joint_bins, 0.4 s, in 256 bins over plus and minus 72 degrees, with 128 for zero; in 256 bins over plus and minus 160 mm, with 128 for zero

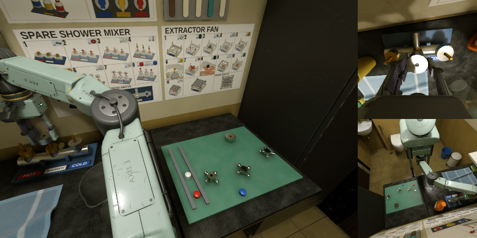R joints -1 112 -89 59 -71 102 -116, 750 337 135, 0 0 -100, -4 -100 0, 45. Torso joints 601. Base. Head -13 34. Camera 242 -21 489, 80 -19 -57, -23 -97 0

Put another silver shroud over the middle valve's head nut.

129 126 127 131 127 125 129 83 128 128 128 128 128 128
